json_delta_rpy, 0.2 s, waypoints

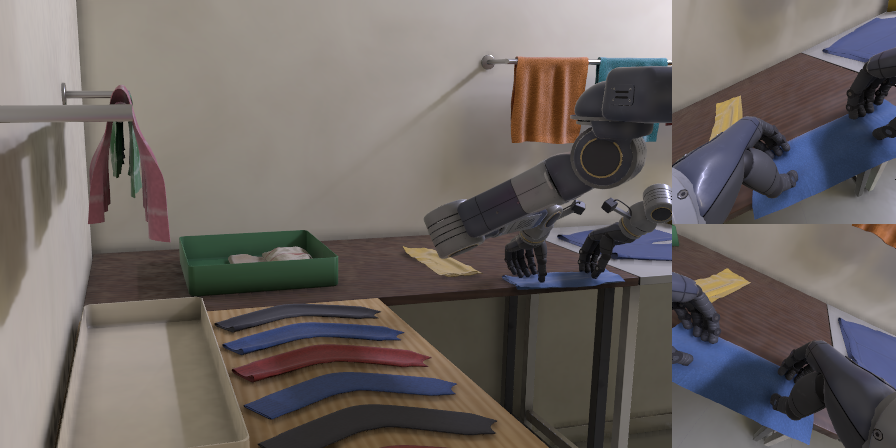R 541 -83 19, 10 29 -95, 99 -1 10, 29, tips 15 25 125, 21 69 125, 4 69 125, -13 70 122, -27 72 110. L 541 63 19, 11 -29 -95, -99 1 -11, 30, tips 15 -24 124, 21 -69 125, 4 -69 125, -13 -71 122, -27 -72 109. Base. Camera -987 961 468, 95 -25 -19, -26 -97 0

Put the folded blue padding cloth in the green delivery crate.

{"right": {"position": {"x": 0.1, "y": 0.3, "z": 0.3}, "rotation": {"roll": 0.1, "pitch": 0.1, "yaw": 0.0}, "grip": 0.31, "thumb": {"thumb_x": 0.0, "thumb_y": -0.6, "thumb_z": 0.2}, "index": {"index_x": 0.0, "index_y": 0.2, "index_z": 0.0}, "ring": {"ring_x": 0.0, "ring_y": 0.9, "ring_z": 0.0}, "little": {"little_x": -0.1, "little_y": 0.1, "little_z": 0.0}}, "left": {"position": {"x": 0.1, "y": 0.0, "z": -0.4}, "grip": 0.30, "thumb": {"thumb_x": 0.0, "thumb_y": -1.1, "thumb_z": 0.0}, "index": {"index_x": 0.0, "index_y": -0.1, "index_z": 0.0}, "middle": {"middle_x": 0.0, "middle_y": -0.1, "middle_z": 0.0}, "ring": {"ring_x": 1.0, "ring_y": 1.1, "ring_z": 0.0}, "little": {"little_x": -0.1, "little_y": 0.6, "little_z": 0.0}}, "base": {"forward": 0.1, "left": 0.0, "turn_left": 0.0}}
